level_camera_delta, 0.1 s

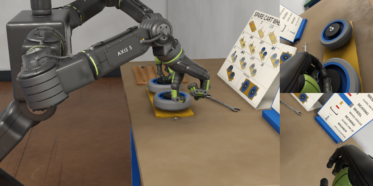R 124 388 1110, 0 100 0, 93 0 36, 13, tips 18 27 107, 17 67 107, 7 43 74, -10 40 66, -22 39 59. L 84 462 1574, -1 100 0, -53 0 85, 3, tips 18 -34 106, 19 -57 108, 6 -45 63, -10 -42 56, -22 -42 51. Base. Camera 508, -1 31 95, 100 2 0

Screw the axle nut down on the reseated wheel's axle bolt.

R500500500500500500501t499500499i500500500m500500500r500500500l500500500 L500500500501533499497t500495497i501507496m500501500r500500500l500500500 B500500500
